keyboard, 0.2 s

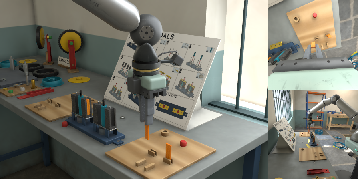R 27 333 801, 0 100 0, 48 0 -88, 15. Camera 1196, 0 30 95, 100 1 0

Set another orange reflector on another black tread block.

> a24 r22 w22 e22 x15
